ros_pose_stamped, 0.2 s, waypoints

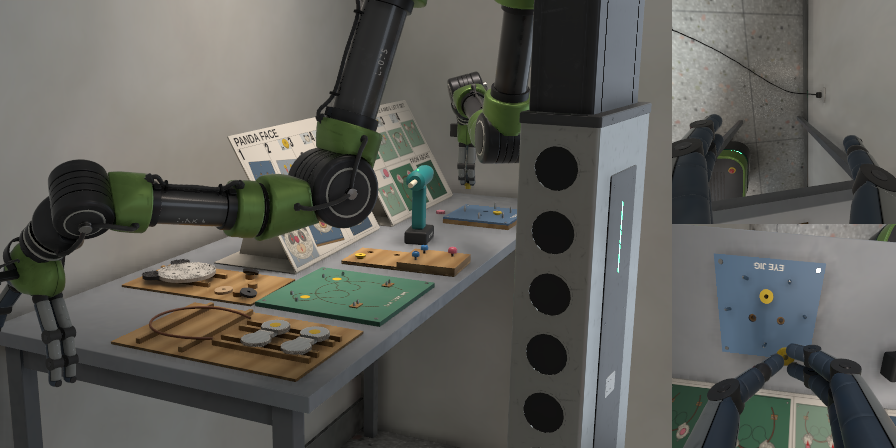R 386 -646 110, 2 -6 -100, -30 95 -6, 2, tips 0 -9 146, 12 11 147, -12 10 147. L 391 646 67, 12 12 -99, 99 -1 12, 126, tips 0 75 145, 12 -74 147, -12 -74 147. Base. Camera -563 1332 495, 55 -81 -23, -83 -56 0
right_pose: {position: {x: 0.3863, y: -0.6462, z: 0.1098}, orientation: {x: -0.154, y: 0.988, z: -0.029, w: 0.005}}
right_gripper: {position: 0.0022}
right_thumb: {thumb_x: 0.0000, thumb_y: -0.0088, thumb_z: 0.1459}
right_index: {index_x: 0.0115, index_y: 0.0110, index_z: 0.1467}
right_middle: {middle_x: -0.0115, middle_y: 0.0099, middle_z: 0.1468}
left_pose: {position: {x: 0.3905, y: 0.6458, z: 0.0674}, orientation: {x: -0.707, y: -0.702, z: -0.086, w: 0.001}}
left_gripper: {position: 0.1261}
left_thumb: {thumb_x: 0.0000, thumb_y: 0.0752, thumb_z: 0.1454}
left_index: {index_x: 0.0115, index_y: -0.0741, index_z: 0.1465}
left_middle: {middle_x: -0.0115, middle_y: -0.0741, middle_z: 0.1465}
base: {forward: 0.0000, left: 0.0000, turn_left: 0.000}

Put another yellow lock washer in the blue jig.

right_pose: {position: {x: 0.3664, y: -0.6604, z: 0.0693}, orientation: {x: -0.163, y: 0.986, z: -0.035, w: 0.003}}
right_gripper: {position: 0.0000}
right_thumb: {thumb_x: 0.0000, thumb_y: -0.0011, thumb_z: 0.1428}
right_index: {index_x: 0.0115, index_y: 0.0060, index_z: 0.1449}
right_middle: {middle_x: -0.0115, middle_y: 0.0044, middle_z: 0.1444}
left_pose: {position: {x: 0.3907, y: 0.6460, z: 0.0671}, orientation: {x: -0.707, y: -0.702, z: -0.086, w: 0.001}}
base: {forward: -0.0001, left: -0.0002, turn_left: 0.000}
